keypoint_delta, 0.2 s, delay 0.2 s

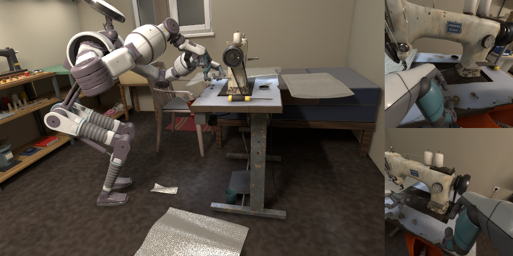R 17 220 1311, 6 94 34, 98 0 -19, 13, tips 24 34 133, 26 82 135, 8 54 93. L 105 346 1568, -14 78 -61, -98 -1 22, 17, tips 24 -32 133, 26 -84 135, 9 -54 93. Base. Camera 1132, -3 39 92, 100 8 0

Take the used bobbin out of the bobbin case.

R500500500496500501505500500t500500500i500500500m500500500 L501493482493518531499515519t500500500i500500500m500500500 B500500500
